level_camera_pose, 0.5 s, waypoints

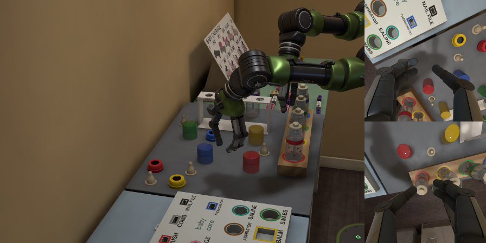R 275 631 1344, 1 100 -1, 42 0 91, 32, tips 0 -25 145, 12 24 146, -12 24 146. L 88 674 1198, -10 99 -10, -67 1 74, 28, tips 0 22 145, 12 -23 146, -12 -23 146. Base. Camera 831, -2 45 89, 100 5 0
R569658586501600499542500591032t500500500i500500500m500500500 L522669550490599490433501574028t500500500i500500500m500500500 B500500500

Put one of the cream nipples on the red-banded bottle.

R556681602500600501566500575032 L500683574481597483432500574031t500501500i500499500m500499500
